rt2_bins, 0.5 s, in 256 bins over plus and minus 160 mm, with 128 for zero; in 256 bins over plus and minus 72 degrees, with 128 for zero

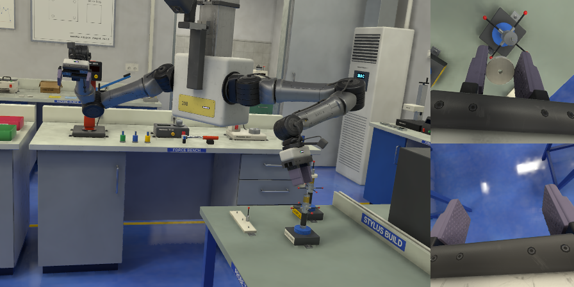R 504 -255 1204, 52 64 -57, 79 -61 4, 94. L 226 611 986, 4 45 -89, 100 -9 0, 35. Base. Camera 1478 1315 1384, -74 -64 -21, -66 75 8

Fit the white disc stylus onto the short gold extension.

0 128 128 128 128 128 128 0 137 155 131 128 128 128 195 128 128 128
